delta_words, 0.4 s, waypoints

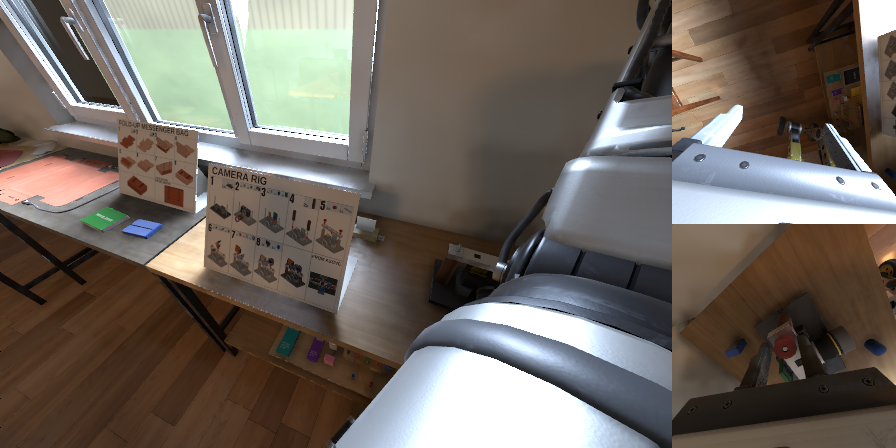R 478 381 276, -1 100 0, -69 0 -72, 37. L -442 201 4, -9 99 11, 77 0 64, 110. Base. Head -40 41. Camera 538, 0 66 75, 100 0 0

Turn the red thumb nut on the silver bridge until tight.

R right 0 cw 27 close 12 L away 1 cw 1
